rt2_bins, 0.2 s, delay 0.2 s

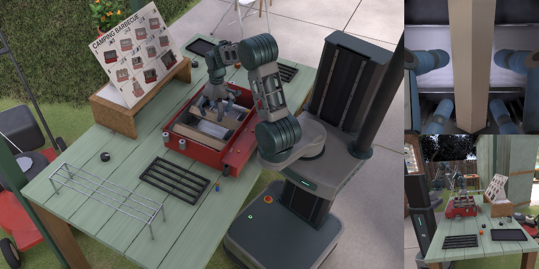R 115 -394 127, 0 0 -100, 86 -50 0, 82, tips 0 -50 157, 51 0 157, 0 51 157, -51 0 157. Base. Camera 961 380 1167, -49 -50 -72, -71 71 -1

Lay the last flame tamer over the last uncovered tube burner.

0 133 110 152 128 127 174 51 128 112 128 144 128 128 128 144 128 112 128 128 128 128 128
